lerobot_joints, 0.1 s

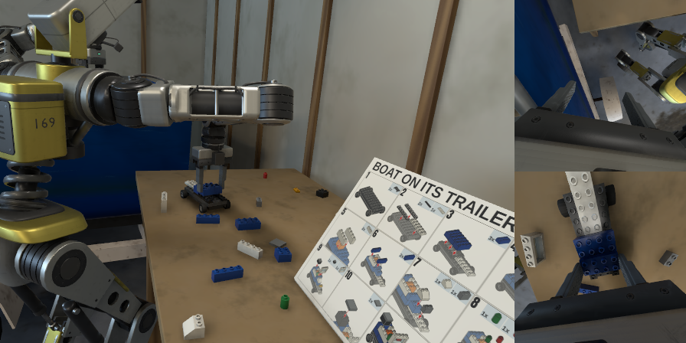R joints 102 66 -115 130 85 -77 1, 328 -246 66, 0 -1 -100, 89 -46 0, 62. L joints 124 59 -86 120 123 -108 3, 310 222 312, 0 0 -100, -91 -42 0, 86. Torso joints 330. Base. Camera -548 -809 419, 87 41 -27, 45 -89 9
{"right_j1.pos": 102.0, "right_j2.pos": 65.9, "right_j3.pos": -114.7, "right_j4.pos": 130.0, "right_j5.pos": 84.8, "right_j6.pos": -76.7, "right_j7.pos": 1.2, "right_grip.pos": 57, "left_j1.pos": 123.9, "left_j2.pos": 58.8, "left_j3.pos": -86.2, "left_j4.pos": 120.5, "left_j5.pos": 123.0, "left_j6.pos": -108.0, "left_j7.pos": 2.6, "left_grip.pos": 79, "t1.pos": 330.5, "forward.pos": 0.0, "left.pos": 0.0, "turn_left.pos": 0.0}

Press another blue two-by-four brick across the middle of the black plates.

{"right_j1.pos": 101.8, "right_j2.pos": 65.5, "right_j3.pos": -114.6, "right_j4.pos": 129.9, "right_j5.pos": 84.8, "right_j6.pos": -76.6, "right_j7.pos": 1.4, "right_grip.pos": 48, "left_j1.pos": 123.9, "left_j2.pos": 58.8, "left_j3.pos": -86.2, "left_j4.pos": 120.5, "left_j5.pos": 123.0, "left_j6.pos": -108.0, "left_j7.pos": 2.6, "left_grip.pos": 79, "t1.pos": 330.5, "forward.pos": -0.1, "left.pos": 0.0, "turn_left.pos": 0.0}
